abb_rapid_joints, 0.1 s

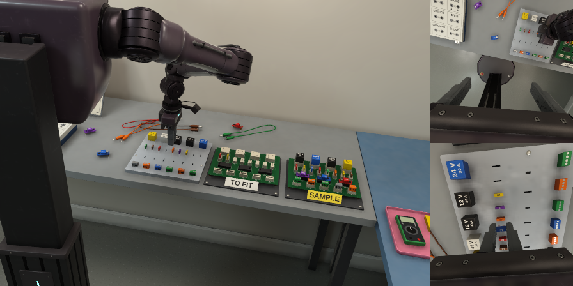R joints 54 50 -81 92 -71 -23 43, 437 -244 51, 0 0 -100, -99 12 0, 18. L joints 153 4 -112 118 -41 47 -147, 304 -52 415, 0 0 -100, 0 -100 0, 110. Torso joints 876. Base. Camera -820 -421 824, 85 1 -52, 5 -100 6
T_ROB_R: MoveAbsJ [54.3,49.6,-80.8,91.5,-70.8,-22.9,43.2], vmax, fine, tool0;
T_ROB_R: g_MoveTo 18.0;
T_ROB_L: MoveAbsJ [153.2,4.3,-111.7,118.4,-40.8,47.0,-146.6], vmax, fine, tool0;
T_ROB_L: g_MoveTo 110.0;
Set_torso [875.7];
Set_base [0.0,0.0,0.0];

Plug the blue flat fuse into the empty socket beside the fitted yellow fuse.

T_ROB_R: MoveAbsJ [53.5,56.5,-79.8,93.1,-69.4,-20.2,38.1], vmax, fine, tool0;
T_ROB_R: g_MoveTo 0.0;
T_ROB_L: MoveAbsJ [153.2,4.2,-111.7,118.4,-40.8,47.1,-146.6], vmax, fine, tool0;
Set_base [0.0,0.2,0.0];
